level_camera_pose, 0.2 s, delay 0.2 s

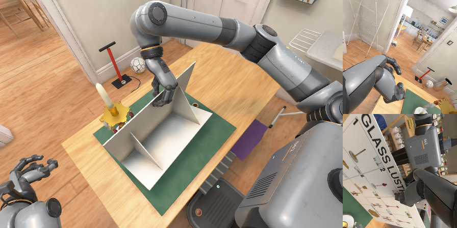R -56 426 329, -37 88 -30, 82 16 -55, 0, tips 17 40 123, 24 54 125, 6 53 123, -13 52 120. L -408 498 155, 22 50 84, 98 -16 -16, 11, tips 17 -27 107, 26 -65 109, 6 -44 75, -13 -40 67. Camera 762, -3 84 54, 100 3 0
R486606332463588470582516445000t500500500i500500500m500500500r500500500 L398625289522550584598484484011t500500500i500500500m500500500r500500500

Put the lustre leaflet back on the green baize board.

R485612331462588470582517445000t504527487i498480490m500494497r500496499 L398624289522550584598485484011i499501500
